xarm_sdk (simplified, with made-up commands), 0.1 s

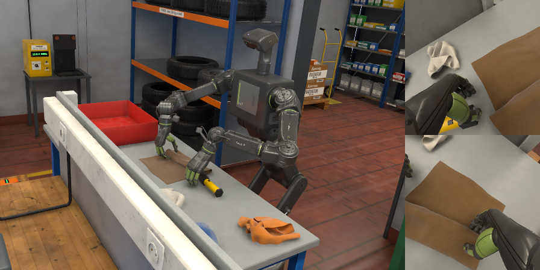R 473 -70 885, -54 12 -83, 84 8 -54, 35, tips 15 22 125, 21 71 126, 4 72 126, -12 73 122, -28 75 110. L 484 178 873, -23 -20 -95, -97 -8 25, 36, tips 15 -21 125, 21 -72 126, 4 -72 125, -12 -73 122, -28 -74 109. Base. Camera 1341 1493 1670, -52 -78 -36, -85 53 8
right.set_servo_cartesian([472.9, -69.7, 885.0, -147.1, -8.4, 90.0])
right.set_gripper_position(310)
right.move_thumb(15.1, 21.6, 124.7)
right.move_index(20.8, 71.5, 125.8)
right.move_middle(3.5, 71.7, 125.5)
right.move_ring(-12.4, 72.5, 121.9)
right.move_little(-27.7, 74.7, 109.6)
left.set_servo_cartesian([484.0, 178.5, 872.6, 165.5, -9.9, -82.8])
left.set_gripper_position(318)
left.move_thumb(15.0, -21.0, 124.6)
left.move_index(20.6, -71.9, 125.8)
left.move_middle(3.8, -72.0, 125.0)
left.move_ring(-12.2, -72.9, 121.8)
left.move_little(-27.6, -74.3, 109.4)
base.move(0.0, 0.0, 0.0)

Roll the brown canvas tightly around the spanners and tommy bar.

right.set_servo_cartesian([474.3, -70.0, 888.9, -147.1, -8.5, 90.0])
right.set_gripper_position(314)
right.move_thumb(15.2, 21.6, 125.0)
right.move_index(20.7, 71.7, 125.8)
right.move_middle(3.5, 71.9, 125.6)
right.move_ring(-12.4, 72.6, 121.8)
right.move_little(-27.7, 74.8, 109.6)
left.set_servo_cartesian([484.4, 174.6, 878.4, 165.5, -9.8, -82.8])
left.move_thumb(14.8, -20.9, 124.5)
left.move_middle(3.8, -72.0, 125.8)
left.move_ring(-12.2, -72.8, 121.8)
left.move_little(-27.6, -74.5, 109.4)
